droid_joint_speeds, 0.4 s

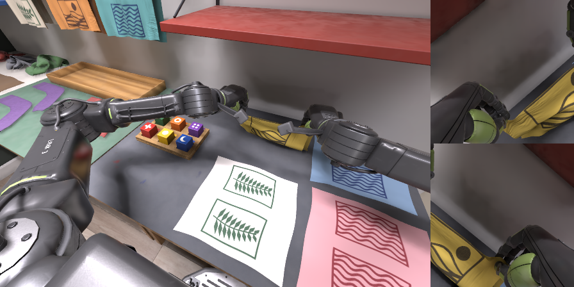R joints 90 33 -89 114 -154 75 -98, 564 -45 94, 47 7 -88, 87 12 47, 0, tips 16 46 121, 21 60 125, 5 58 124, -12 55 122, -27 57 109. L joints 78 54 -75 118 31 -58 63, 568 161 95, 47 -11 -88, -86 19 -48, 0, tips 15 -53 119, 21 -57 125, 4 -54 123, -12 -53 121, -28 -55 109. Torso joints 276. Base. Head 25 45. Camera 96 35 427, 64 30 -71, 42 -91 0

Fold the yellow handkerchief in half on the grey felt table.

[-0.02, 0.00, -0.01, 0.09, 0.17, 0.10, 0.00, 1.00, 0.000, 0.000, 0.000, 0.000, 0.000, 0.000, 0.000, 0.000, 0.000, 0.000, 0.000, 0.000, 0.000, 0.000, 0.000, -0.02, 0.03, -0.02, 0.11, 0.13, -0.12, -0.01, 1.00, 0.000, 0.000, 0.000, 0.000, 0.000, 0.000, 0.000, 0.000, 0.000, 0.000, 0.000, 0.000, 0.000, 0.000, 0.000, 0.000, 0.000, 0.000, 0.000, 0.00, 0.00]
